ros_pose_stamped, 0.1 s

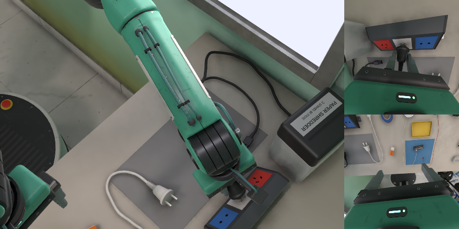R 678 -88 303, 0 0 -100, 0 -100 0, 110. L 850 229 62, 21 18 -96, -37 -90 -25, 29. Camera 910 -79 886, -27 39 -88, 81 59 1
right_pose: {position: {x: 0.6779, y: -0.0876, z: 0.3030}, orientation: {x: 1.000, y: -0.001, z: 0.000, w: 0.001}}
right_gripper: {position: 0.1100}
left_pose: {position: {x: 0.8500, y: 0.2291, z: 0.0620}, orientation: {x: -0.970, y: 0.200, z: -0.088, w: 0.109}}
left_gripper: {position: 0.0291}

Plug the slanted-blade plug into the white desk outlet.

right_pose: {position: {x: 0.6800, y: -0.0884, z: 0.3017}, orientation: {x: 1.000, y: -0.001, z: -0.001, w: 0.000}}
left_pose: {position: {x: 0.8608, y: 0.2257, z: 0.0576}, orientation: {x: -0.968, y: 0.202, z: -0.100, w: 0.112}}
left_gripper: {position: 0.0000}
